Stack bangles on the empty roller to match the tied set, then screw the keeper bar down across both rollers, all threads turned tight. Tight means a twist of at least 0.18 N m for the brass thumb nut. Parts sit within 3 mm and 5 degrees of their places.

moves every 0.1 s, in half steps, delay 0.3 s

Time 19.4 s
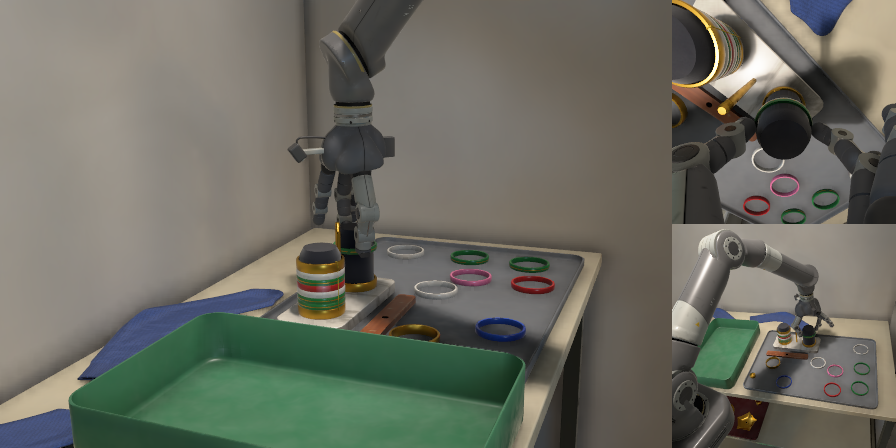C515 R505585549500600501473499596064t500455676i530611668m500542678r470611667e552463480

R503534499
R502520501
R500506500500500500500
hold
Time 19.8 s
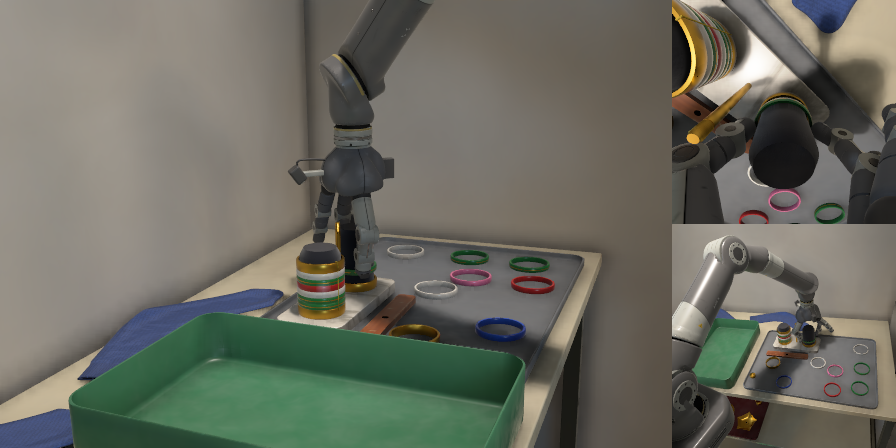C515 R505594549500600501473499596064t500455676i530611668m500542678r470611667e550467482

hold
Rt500503500m500496500r500499500
Rt500501500m500499500r500499500
Rt500499500m500501500r500501500
Rt500497500m500502500r500501500
Rt500496500m500503500
Rt500497500
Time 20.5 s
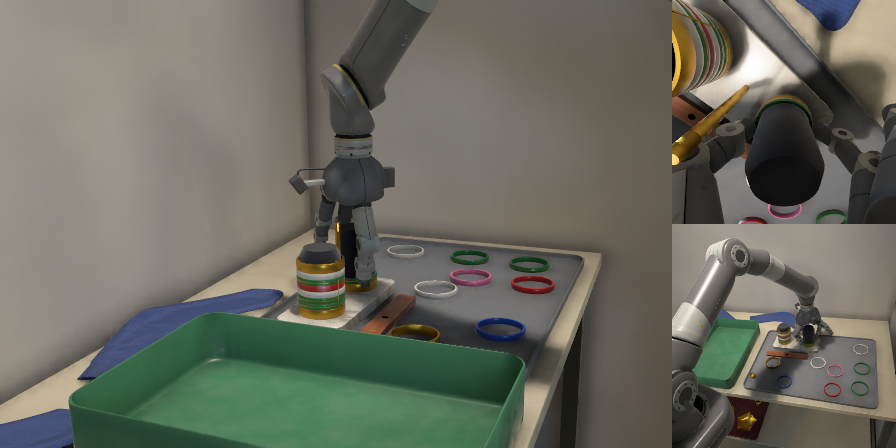C515 R505595549500600501473499596064t500455676i530611668m500543678r470610668e550468482

R504498501i500502498r500502498
R525486509502500501500i500508494r500508494
R547476520506498502500i500510492r500511492
R566476535512494503500i500510492r500510492
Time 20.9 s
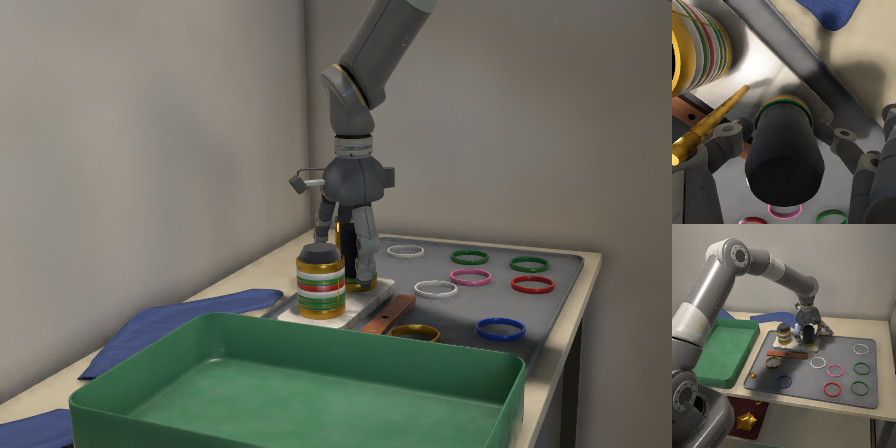C515 R506595549500600501473499596070t500452676i530611667m500545678r470611668e550468482

R577484547517492504500i500507495r500507494
R580494556518492505500i500504497
R579500558518492505500i500502498
R578502560517492504500
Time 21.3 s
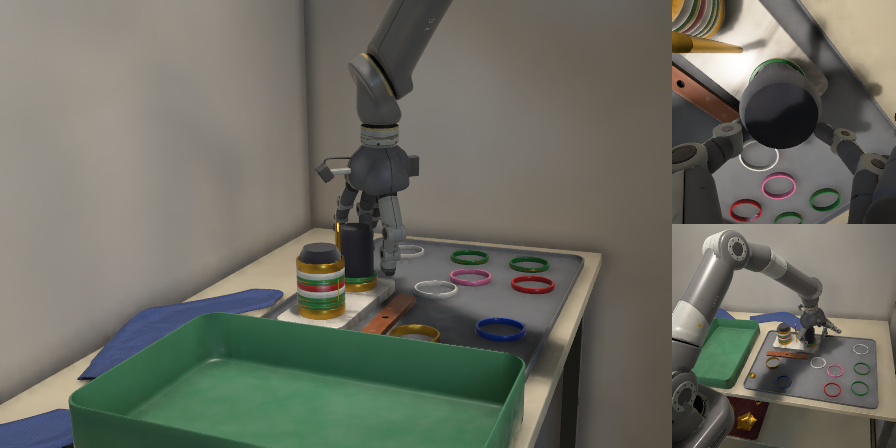C515 R519591557497599510470490595071t500452676i530622659m500546678r470622659e557459483

R576502558517492504500i500501499
R576502558518492505500
R578502560518492505500
R578502560518492505500
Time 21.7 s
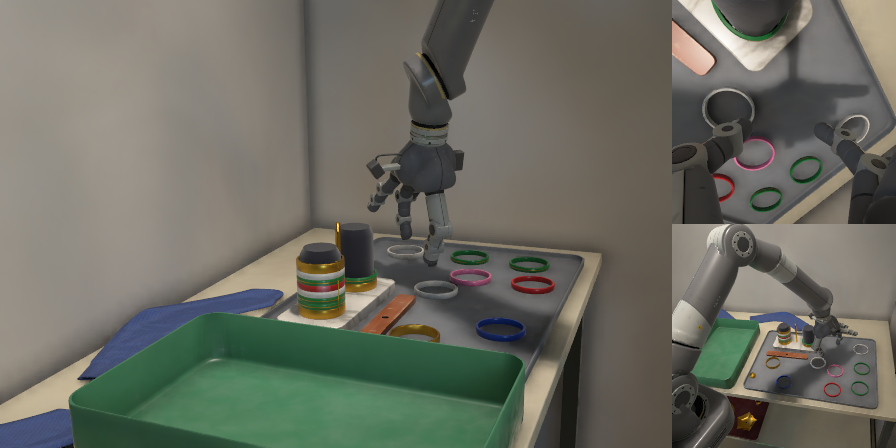C515 R536591570492597523464476590071t500452676i530624657m500546678r470624658e567454490

R576502558517492507500
R566502552516492506500
R553500543512494503500
R529500522508498503500
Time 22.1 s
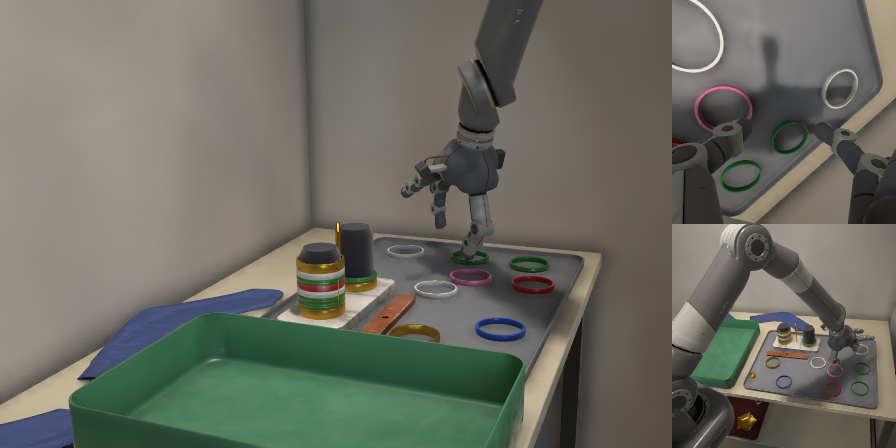C515 R554592584486593535460463584071t500452676i530625657m500546678r470624657e583451500

R508500506
hold
hold
R497506505491500496500
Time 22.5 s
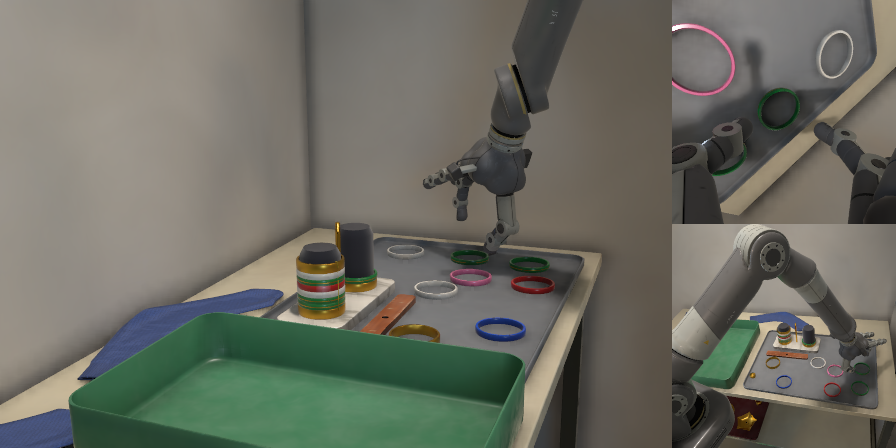C515 R561592590483590540458457580071t500452676i530625657m500546678r470624657e592451505

R495514511481500492500
R492520516476500489500
R492520519473500489500
R492520519472500488500
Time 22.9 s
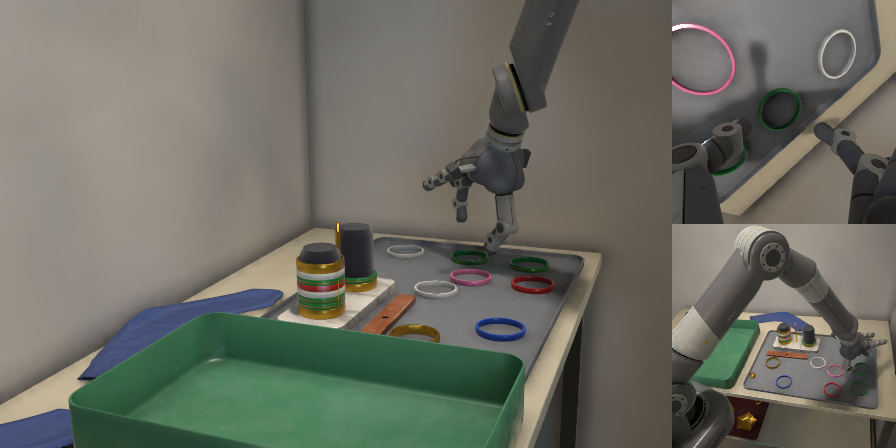C515 R560593591486593534457463583071t500452676i530625657m500546678r470624657e589454506

R495522518472500488500
R494522513473500489500
R497522508477500492500
R499524504484500494500
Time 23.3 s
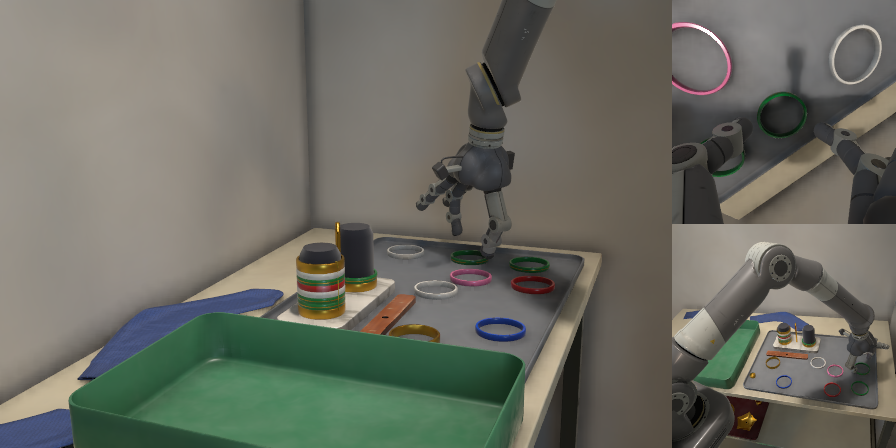C515 R559598594495599513455486588071t500452676i530625657m500546678r470624657e582468511

R500526500
R498516499
hold
hold
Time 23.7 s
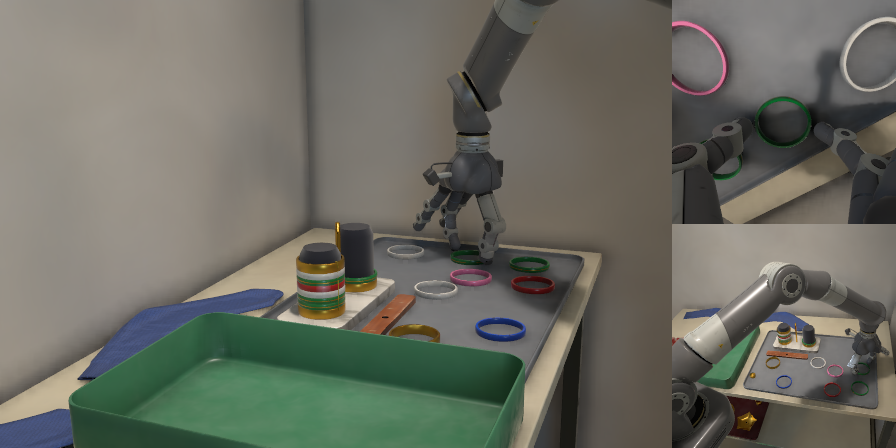C515 R559603595499600501455499589071t500452676i530625657m500546678r470624657e580479516

Rt500509500m500492500
R499506497500502500500t500511500m500495500
Rm500495500
Rt500501500m500498500
Rt500501499i500496504m500495499r500497503
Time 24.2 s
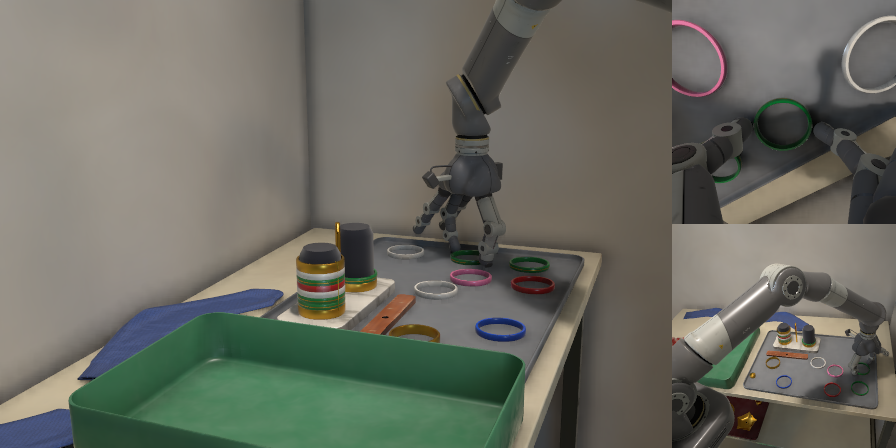C515 R559603595500600501455499589067t500453676i530625657m500543678r470624657e580479516

Ri500493506r500493506
Rt500502499i500493506m500494499
R499500497t500503500i500495504
R498476496502498501500i500495504r500496503
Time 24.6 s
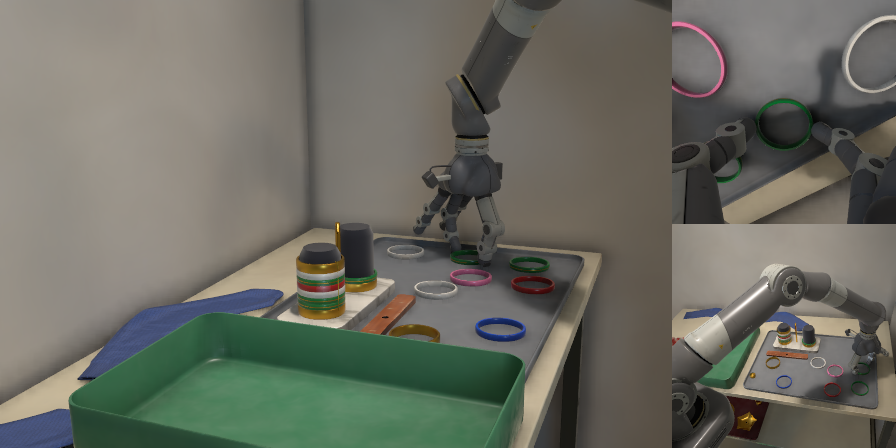C515 R558603595500600501455499589064t500455676i530622659m500542678r470622659e580479516

R491448492502494501500i500495504r500496503
R467434473500490500500
R446442452498486499500r500497502
R434450444500484500500
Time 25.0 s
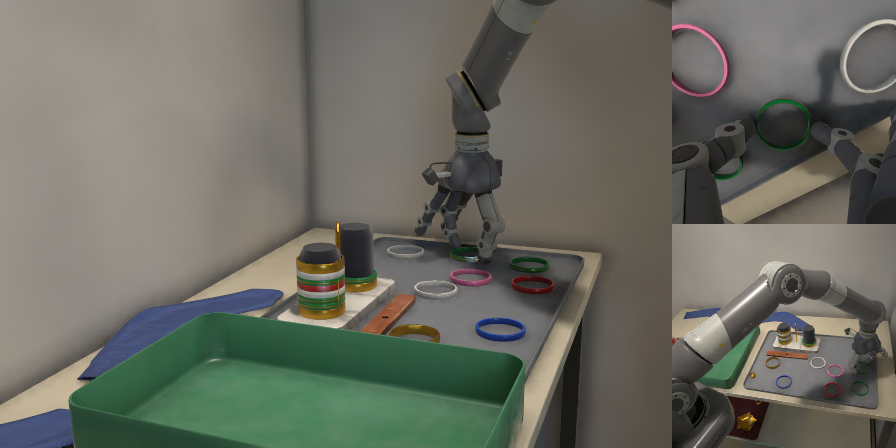C515 R558598595499600501453498588064t500455676i530616665m500542678r470616664e580475514

R431454442500486500500
R432456440498486499500r500497501
R432458440498484499500
R431456442500484500500
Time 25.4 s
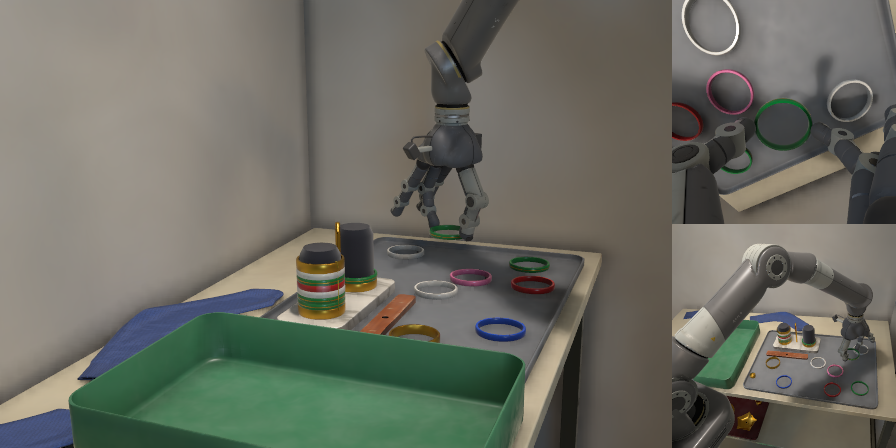C515 R544586583499600502444498583064t500455676i530613666m500542678r470613666e575463505

R431456442500486500500e472472455
R427460439498486499500
R429466438498486499500
R432478443500486500500
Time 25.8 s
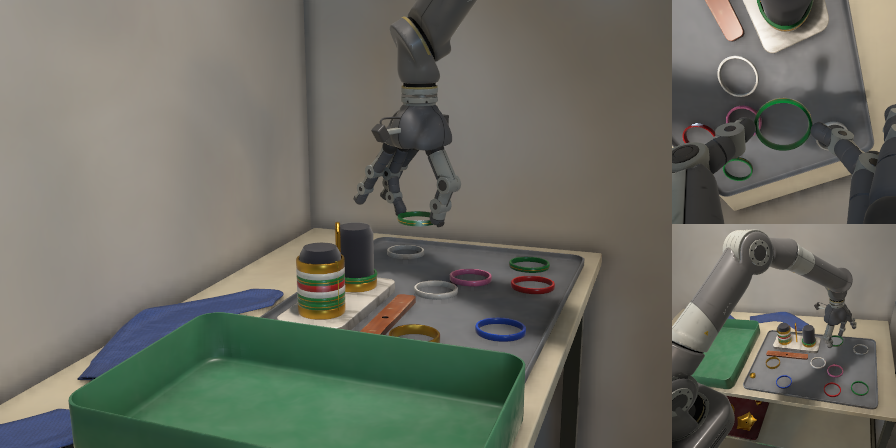C515 R531578571499600502435498576064t500455676i530613666m500542678r470610667e572457497

R437488446500488500500
R443500452498488499500
R453506462497490501500
R469508474499492502500
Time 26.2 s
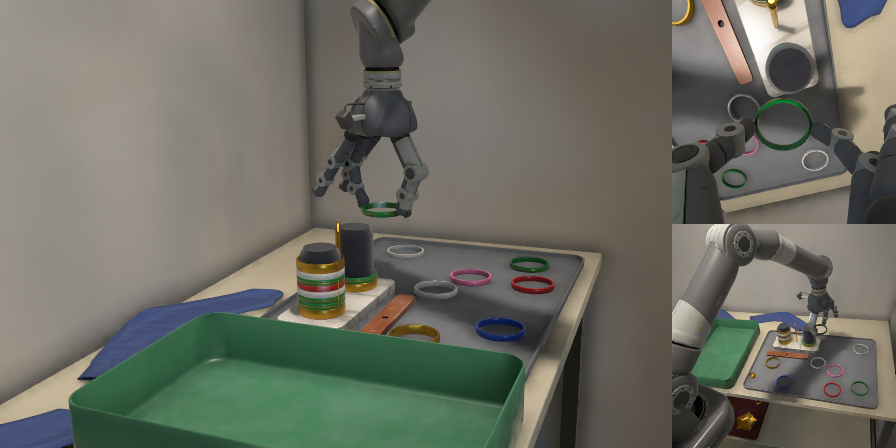C515 R513571556499600501427498568064t500455676i530613666m500542678r470610667e565453486

R481504482500494500500
R491502489
R495502497
hold
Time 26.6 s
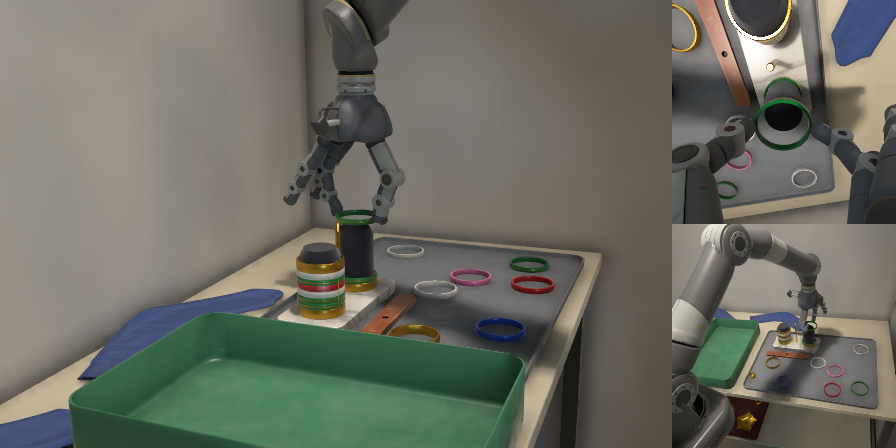C515 R506572550499600501423499563064t500455676i530613666m500542678r470610667e562454484

hold
hold
R501508498
R503516499
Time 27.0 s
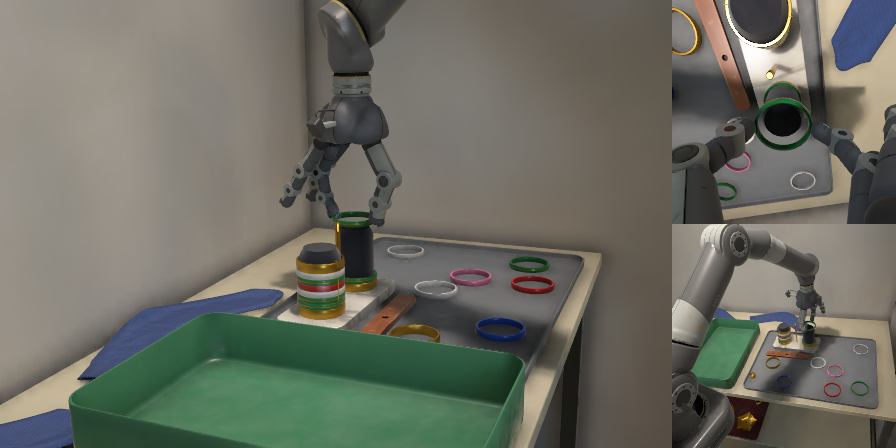C515 R505573549500600501422499563064t500455676i530613666m500542678r470610667e561454484

R503528499
R501538498
R500542500
R500540500
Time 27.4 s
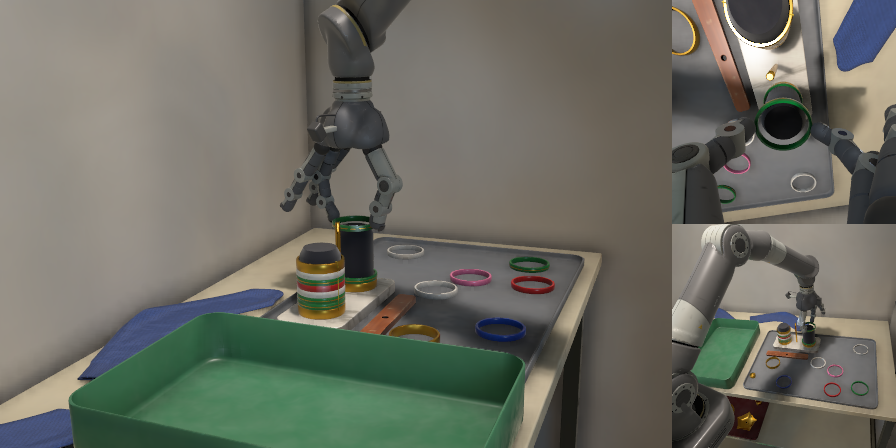C515 R505576549499600500423499563064t500455676i530613666m500542678r470610667e561456485

R500540500
R500540500
R500542500
R500538500
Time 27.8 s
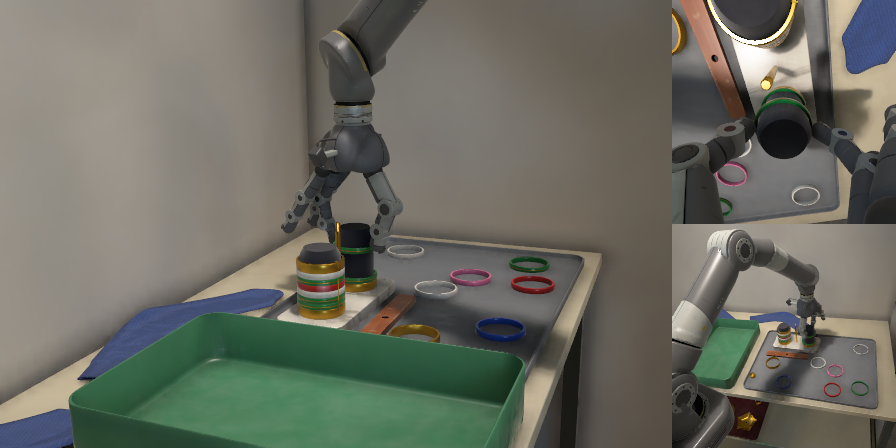C515 R505585549500600500423499563064t500455676i530613666m500542678r470610667e559460487

R500522500
R500506500
hold
hold
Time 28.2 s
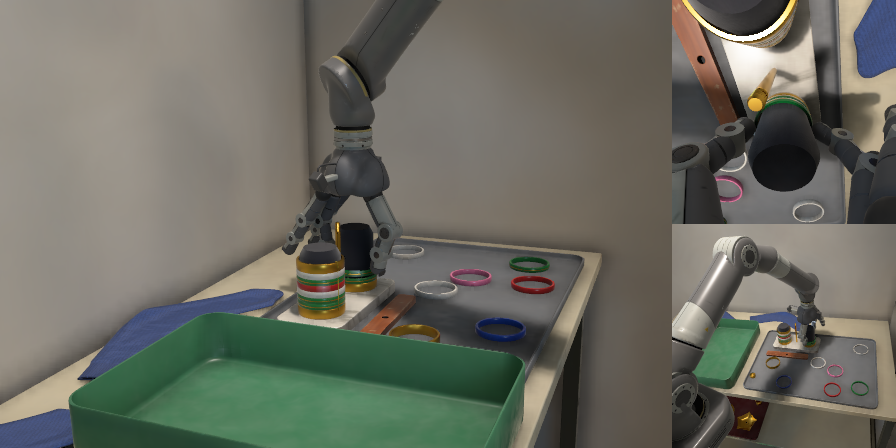C515 R505593549500600500422500563064t500455676i530613666m500542678r470610667e557465489

Rt500503500m500496500
Rt500501500m500499500
Rt500499500m500501500
Rt500498500m500502500
Rt500497500m500503500
Rm500502500
R503498502502502501500i500501499m500502500r500502499
R519484518i500506495r500508495
R540472529503504502500i500509493r500511493
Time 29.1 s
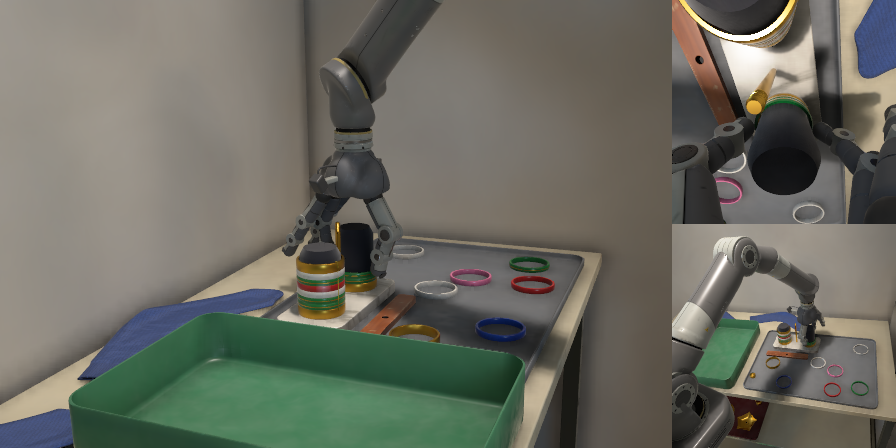C515 R505593549499600500422499563069t500453676i530613666m500545678r470610667e557465489

R569480520509508508500i500509493r500509493
R590496498511512512500i500506495r500507494
R598504484514514512500
R597510481514514512500i500501499r500505496
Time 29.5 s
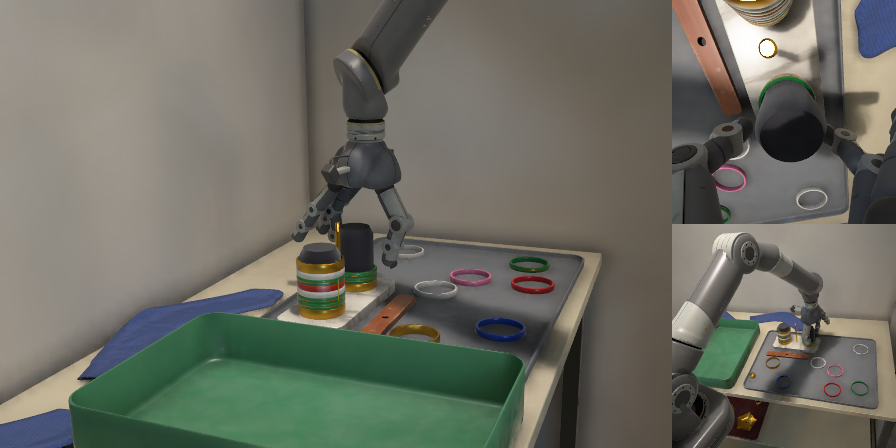C515 R514590554496600505425494566070t500452676i530622660m500546678r470621660e563458489

R585510480511512509500i500502498
R569508486508510506500
R539506492505506503500i500503497r500504496
hold
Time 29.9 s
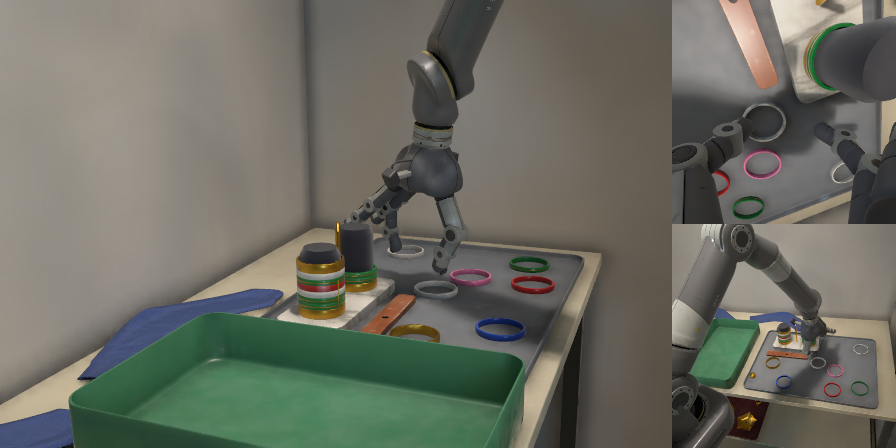C515 R535591550488598515433481572070t500452676i530622659m500546678r470621660e575445488

hold
Rr500504496
R500502500498500499500
R497514505492500494500
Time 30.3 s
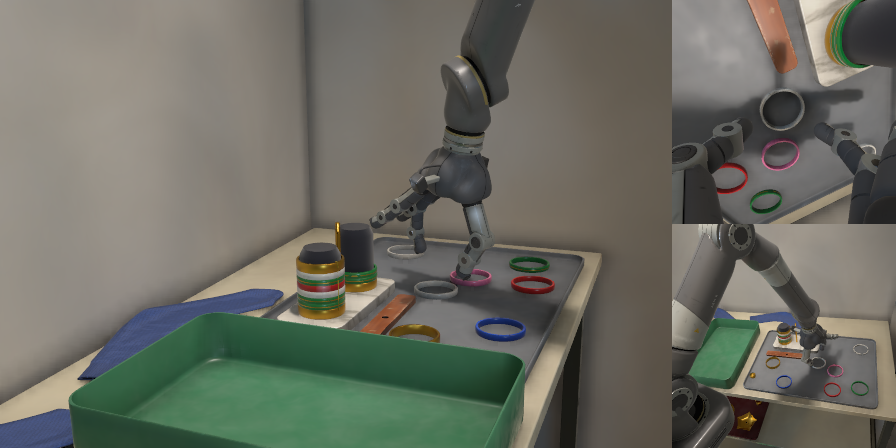C515 R540592549487597518436478573070t500452676i530622659m500546678r470621660e578443488

R492530512484500487500
R488540514481500485500
R491540511481500485500
R496536507487500491500
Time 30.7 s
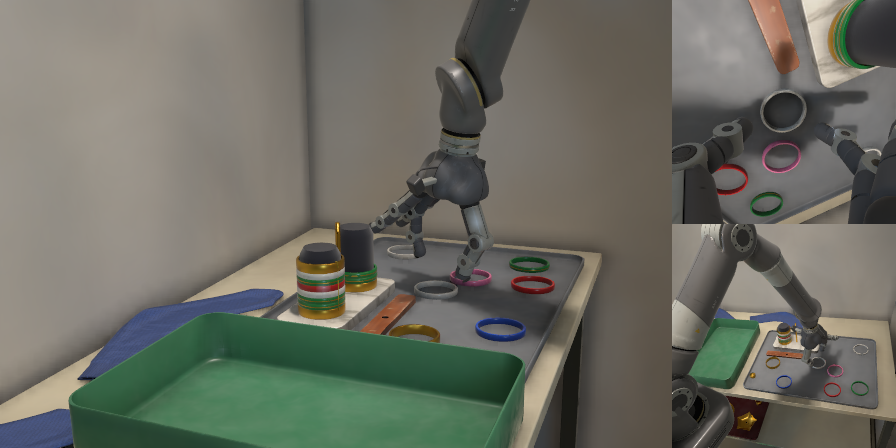C515 R539595550491599512435486575070t500452676i530622659m500546678r470621660e574448490

R498532503493500496500
R500518500
hold
hold
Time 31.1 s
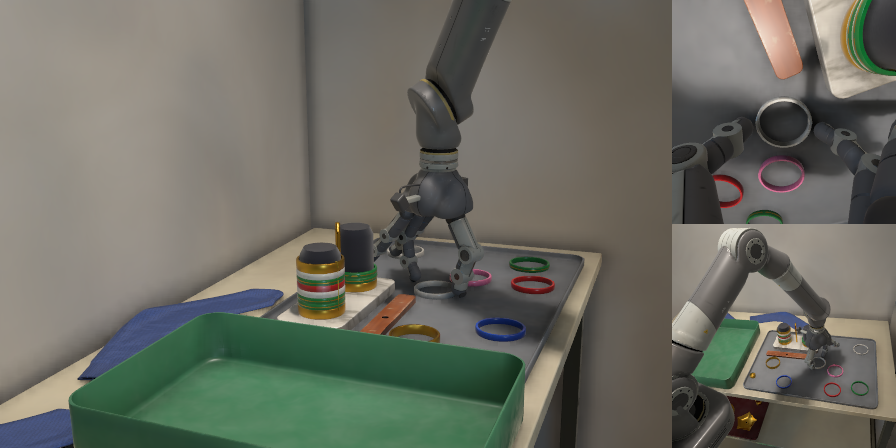C515 R538603551499600501434499575070t500452676i530622659m500546678r470621660e568458495

Rt500508500i500503497m500492500r500503497
Rt500502500i500502498m500497500
Rt500503500i500499500m500495500r500500499
Rt500504500i500498502m500496500r500499501
Ri500498502r500498501
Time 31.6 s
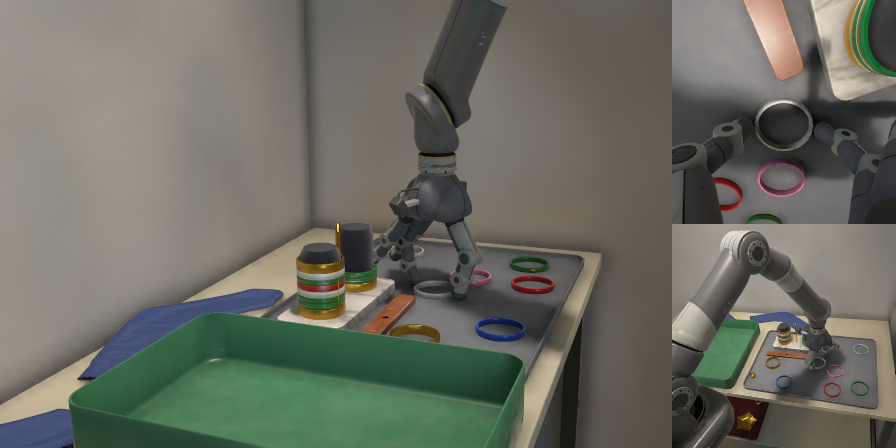C515 R538603551500600501434499575068t500453676i530622660m500544678r470621660e568459495

Ri500499500r500499500
hold
R500500500i500499501r500494504
R499476502i500494504
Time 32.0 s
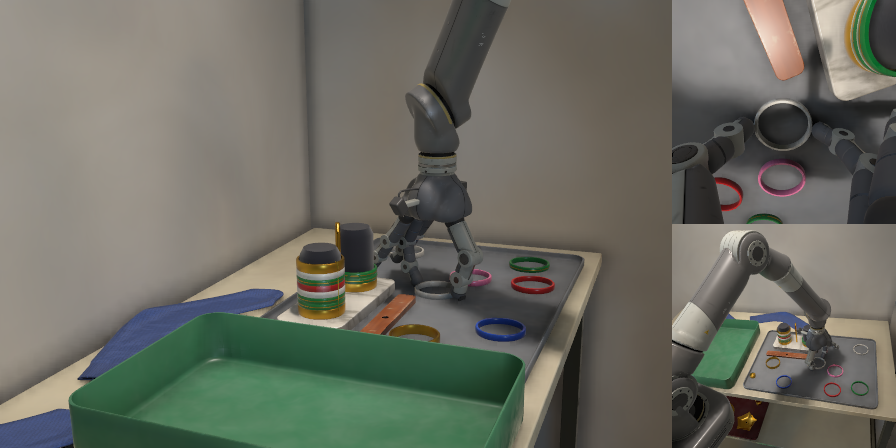C515 R538603551500600501434499575066t500454676i530618663m500543678r470618663e568459495

R497444501
R496416499500498500500t500504499i500497502m500495499r500497502
R489404498500494500500i500498501
R479404498500492500500
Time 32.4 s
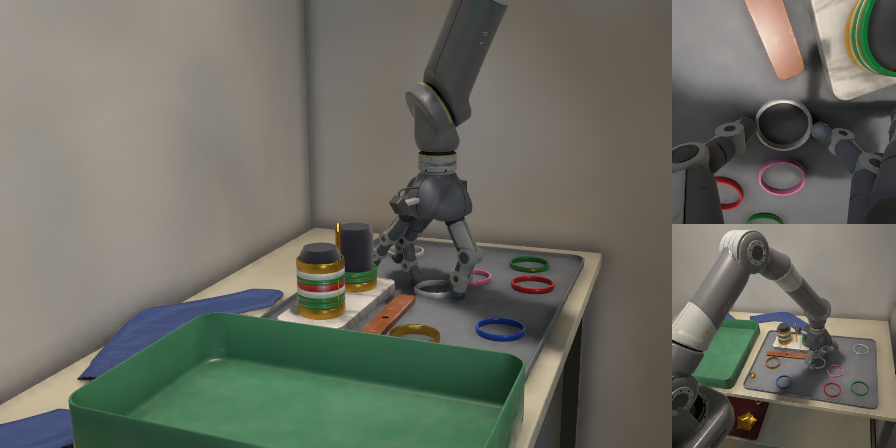C515 R538600552500600501434499575065t500455676i530614665m500543678r470613666e570455493

R468408498500490500500
R446426498498488499500
R424448495498488499500
R415478494498490499500e463522490
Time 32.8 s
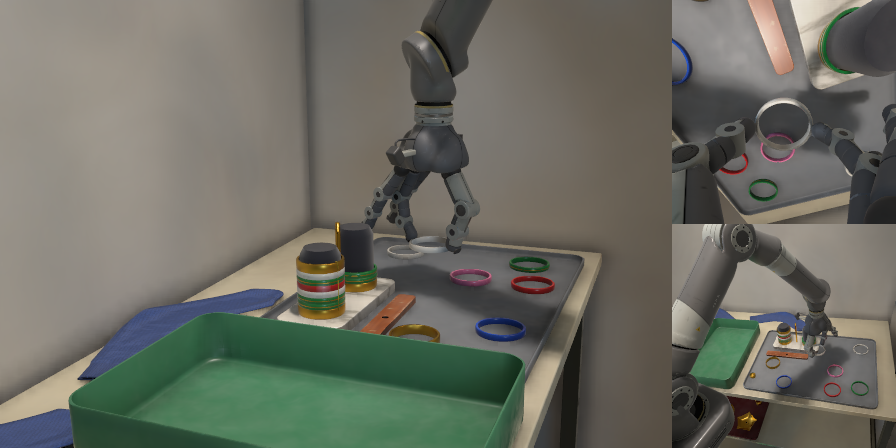C515 R534579551499600501431498572064t500455676i530610668m500543678r470611667e574444485

R418498493500492500500
R428510495500494500500
R442514497500494500500
R459512497
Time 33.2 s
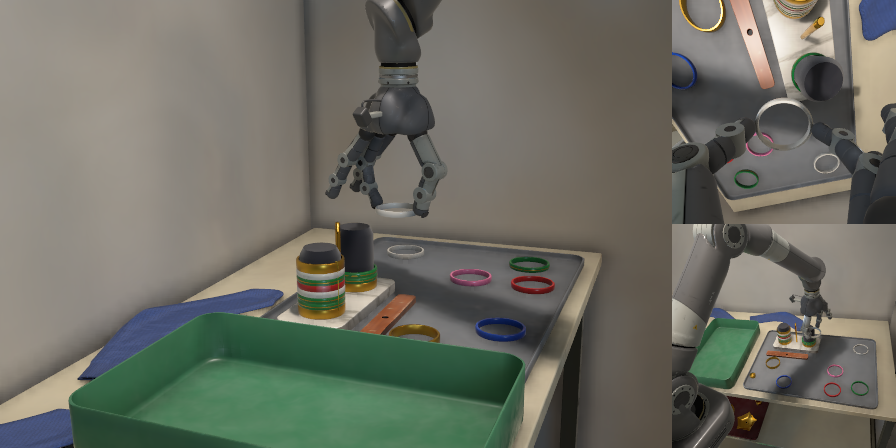C515 R518570550499600500425499566064t500455676i530610668m500543678r470611667e567448483

R473508497
R487504498
R494500501501498503500
hold
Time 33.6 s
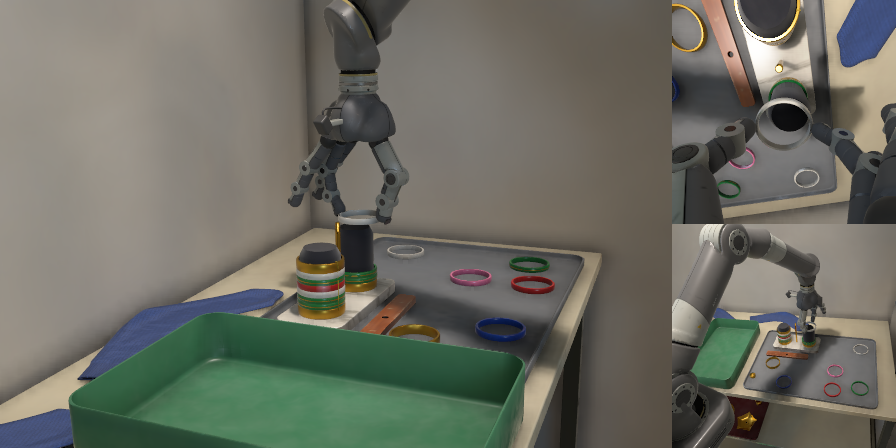C515 R506572549500600500423500564064t500455676i530610668m500543678r470611667e562454484

hold
hold
R503508499
R503516499
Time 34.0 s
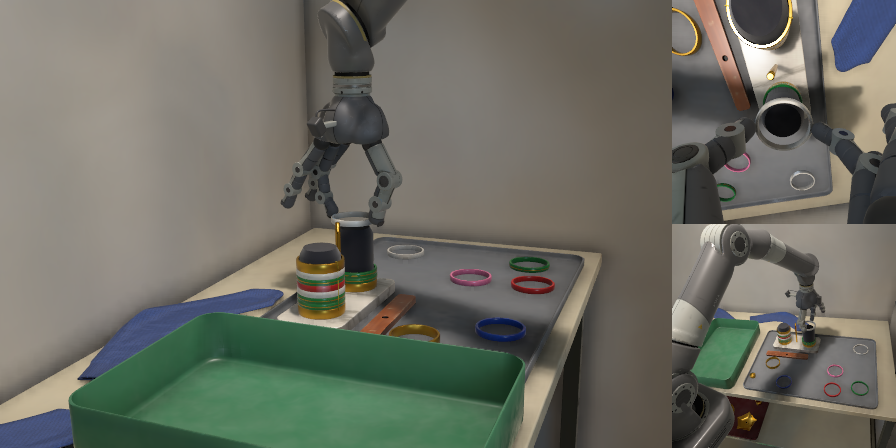C515 R505572549499600501422499563064t500455676i530610668m500543678r470611667e562454484

R502526501
R500534500
R500538500
R500536500
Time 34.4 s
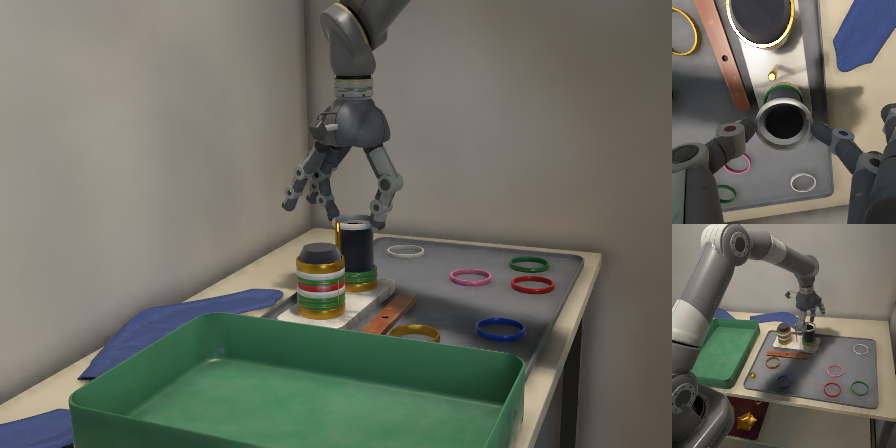C515 R505575549499600500422499563064t500455676i530610668m500543678r470611667e561455485

R502536501
R502536501
R500536500
R501534498
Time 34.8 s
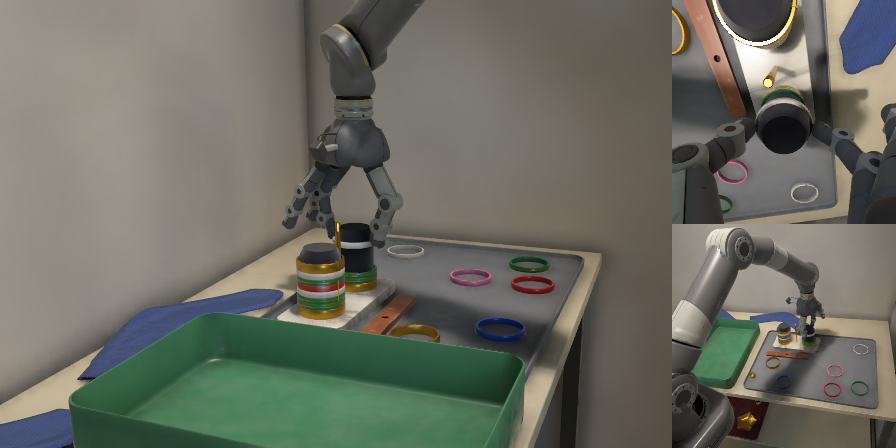C515 R505583549499600500422499563064t500455676i530610668m500543678r470611667e559459487

R500520500
hold
hold
hold
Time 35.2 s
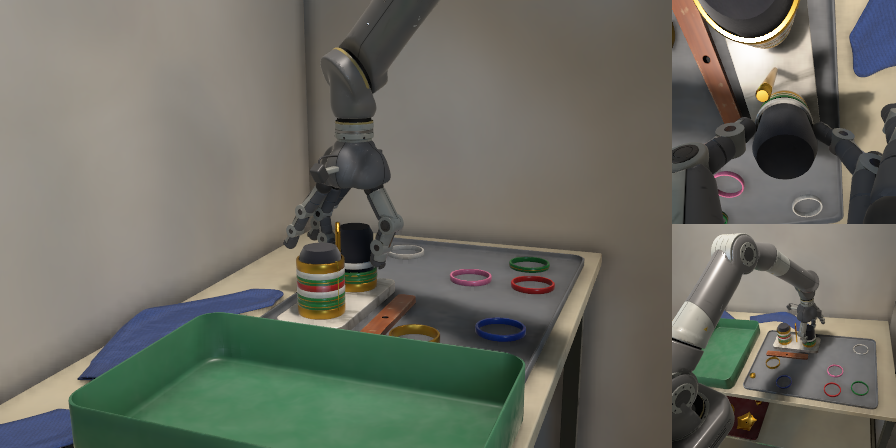C515 R505591549499600500422499563064t500455676i530610668m500543678r470611667e558463489

Rt500502500m500496500
R500500500500502500500t500501500m500499500
Rt500499500m500501500
Rt500498500m500502500
Rt500497500m500502500
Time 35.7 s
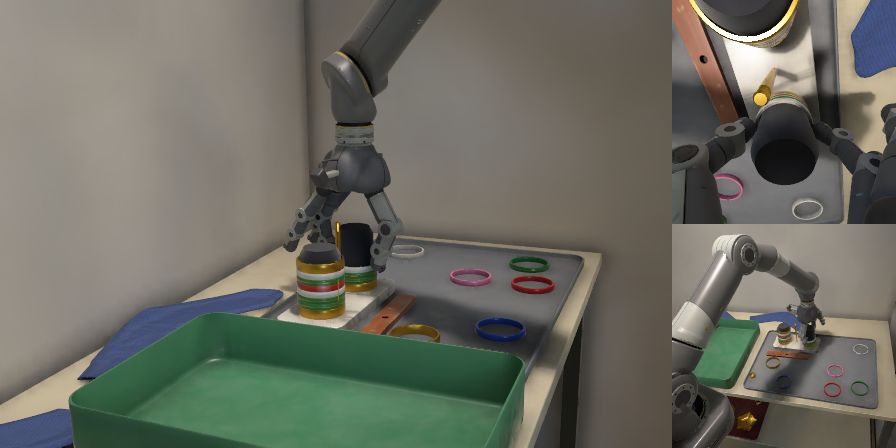C515 R505591549499600501423499563065t500455676i530610668m500543678r470611667e558463488

hold
R505498503
R525486517502504501500i500506496r500506496
R548474529503510502500i500510493r500510493
R575478524505518503500i500511492r500511492
R596492511507524504500i500509493r500508494
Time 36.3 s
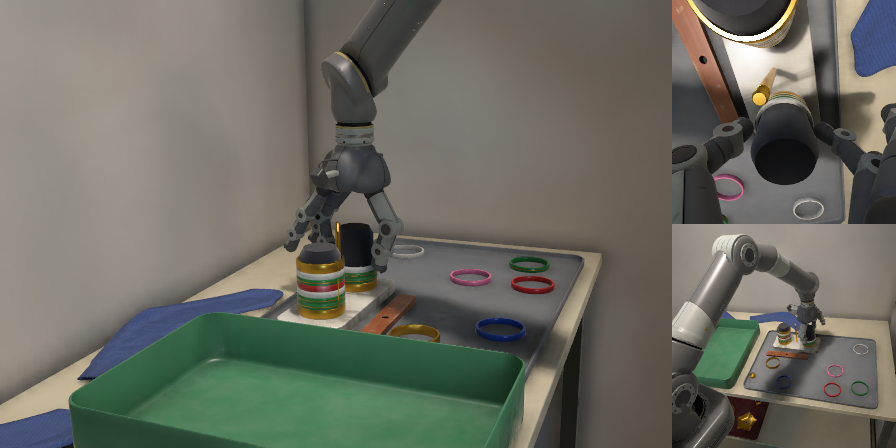C515 R506591550499600501423499564070t500452676i530610668m500545678r470611667e559462489

R604502502507526504500r500505496
R608506497507526504500i500503497
R607508495507526504500r500501499
R607508495507524504500i500501499
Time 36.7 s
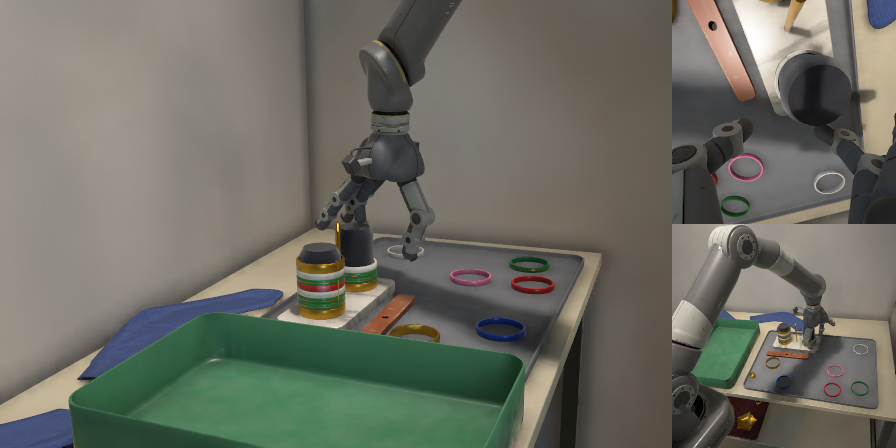C515 R524587554496600506434493574070t500452676i530622659m500545678r470623659e568451488

R605508494507524504500
R604510495507526504500r500502498
R604510495507524504500
R603508494507524504500
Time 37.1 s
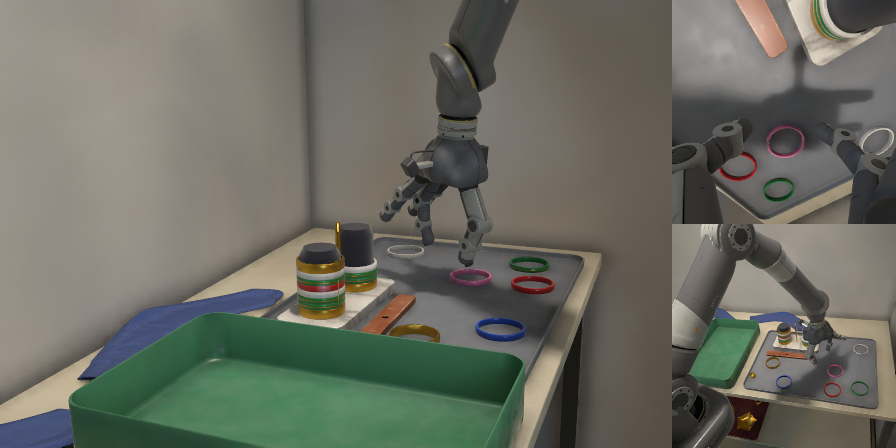C515 R548589553493599512450486585070t500452676i530624657m500545678r470623658e579443488

R593508495505522503500
R573506496503516502500
R542504499502510501500
R513500499
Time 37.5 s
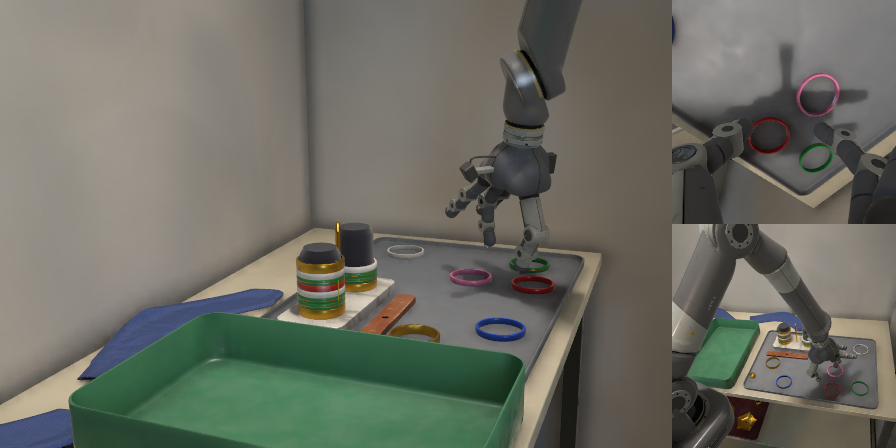C515 R571591552492598519468480592070t500452676i530625657m500545678r470623659e591438491

R500500500500500500500
R498500499
hold
R499502502498500499500
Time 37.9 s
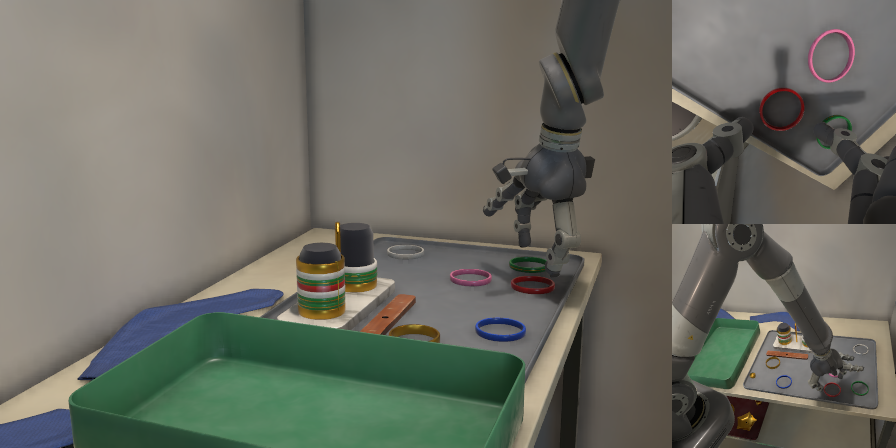C515 R579592552492598521474478594070t500452676i530625657m500545678r470623659e595437492

R497516508491500496500
R497530512483500493500
R493538514477500492500
R494540513477500492500
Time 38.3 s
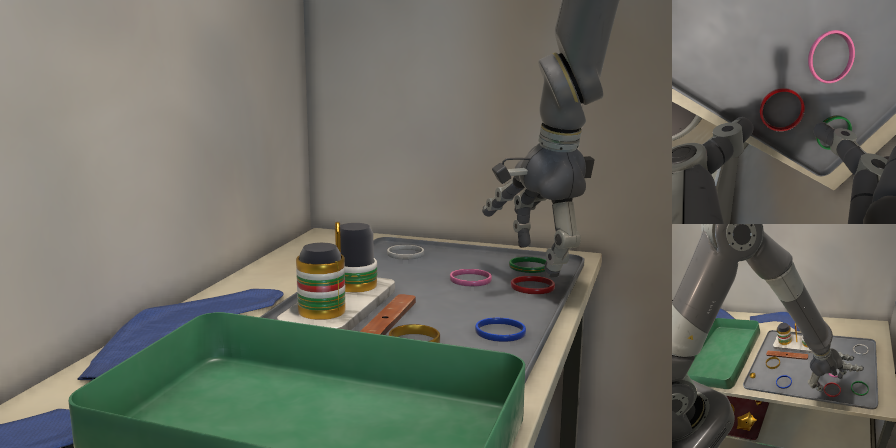C515 R579592552493598519474480594070t500452676i530625657m500545678r470623659e593439493

R497538508484500494500
R501532503492500497500
R500518500
hold
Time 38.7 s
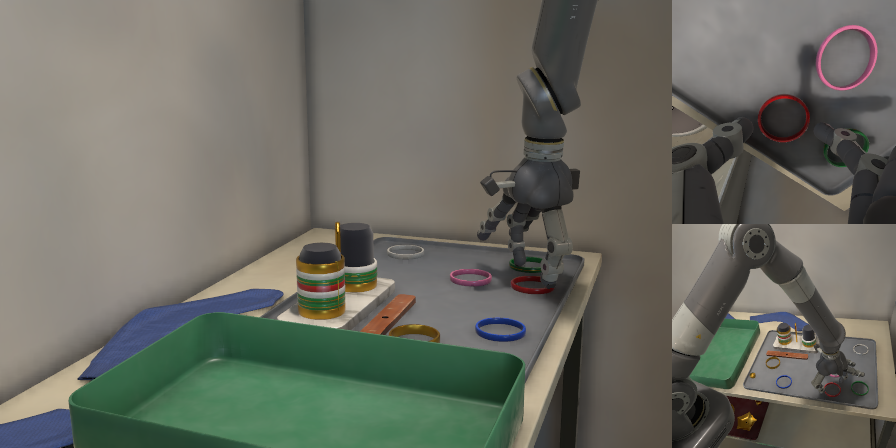C515 R578601555499600503473497596070t500452676i530624657m500545678r470623659e586450501

hold
Rt500508500m500492500r500502498
Rt500502500m500497500r500501499
Rt500503500i500495504m500495500r500499501
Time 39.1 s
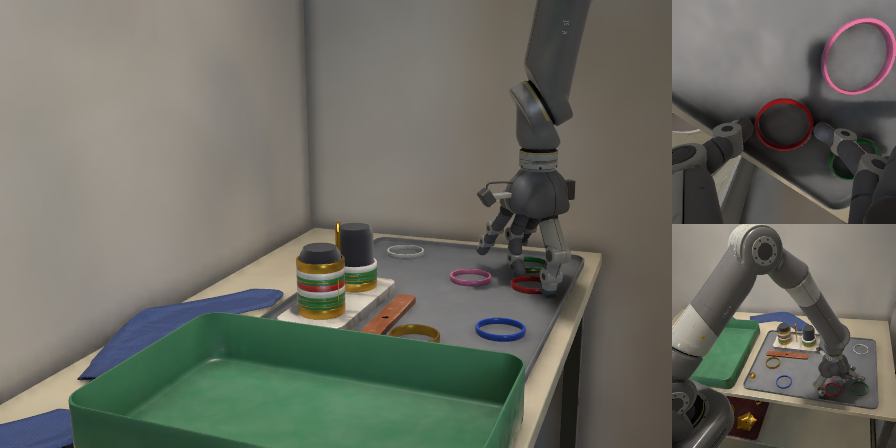C515 R578604555500600501473499596070t500452676i530624657m500545678r470623659e586451502

Rt500504500i500493506m500495500r500497502
Ri500493506m500496500r500496503
Rt500504500i500492506
Rm500496500r500494505
R500500500i500495503r500493505
